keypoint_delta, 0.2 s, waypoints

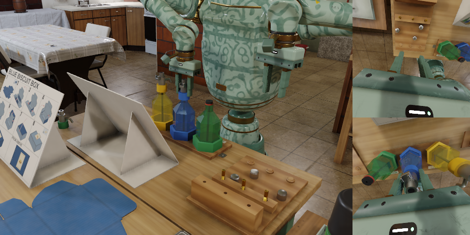R 32 395 1096, 0 100 0, -77 0 64, 40. L 264 283 798, -2 100 0, -62 -1 78, 39. Base. Camera 590, 0 42 91, 100 -1 0

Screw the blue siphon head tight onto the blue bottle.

R500500499492501506508501496 L500500500 B500500500
